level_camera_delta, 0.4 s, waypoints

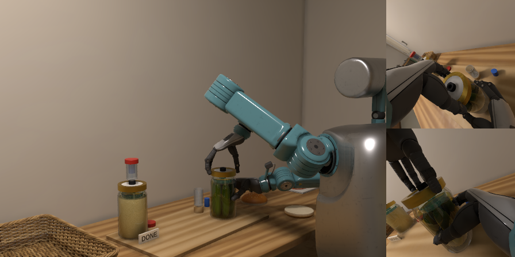R 113 439 1559, -78 34 -53, -56 0 83, 87, tips 15 -6 124, 21 96 125, 4 96 125. L 107 346 1553, -1 100 -1, 98 1 17, 88, tips 15 3 125, 21 -100 125, 4 -101 125. Base. Camera 529, 0 13 99, 100 1 0

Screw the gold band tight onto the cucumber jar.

R501500500500500500485t502536500i499476500m500488500 L501500501500504500480t501481501i500513502m500508500 B500500500
